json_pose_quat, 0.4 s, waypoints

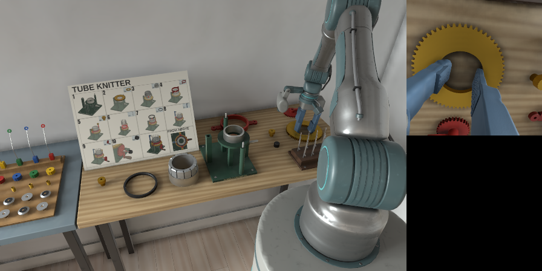R 631 -79 14, -1 10 -99, -3 99 10, 40. Base. Camera -370 258 727, 80 4 -60, 4 -100 -3
{"arm": {"position": [0.631, -0.079, 0.014], "rotation": [0.006, 0.017, -0.999, -0.051], "gripper": 0.040}, "base": [0.000, 0.000, 0.000]}

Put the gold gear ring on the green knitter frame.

{"arm": {"position": [0.633, -0.080, 0.016], "rotation": [0.003, 0.017, -0.999, -0.049], "gripper": 0.035}}
